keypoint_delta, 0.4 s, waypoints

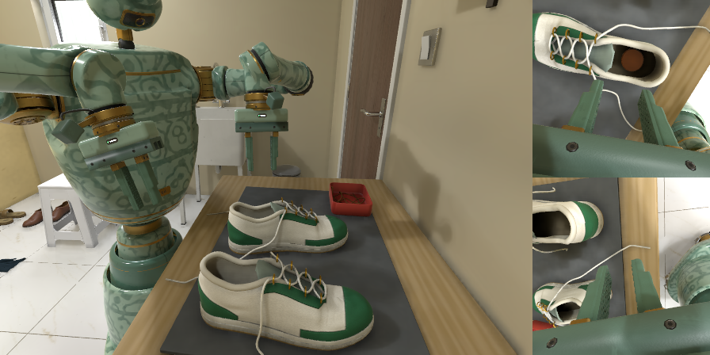R -205 213 434, 29 95 -14, -96 29 -3, 24. L -10 208 596, 2 98 -19, -99 -1 -13, 40. Base. Camera 406, 0 37 93, 100 0 0

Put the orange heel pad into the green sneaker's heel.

R500500500500500500500500500 L504484543511489466502489465 B500500500
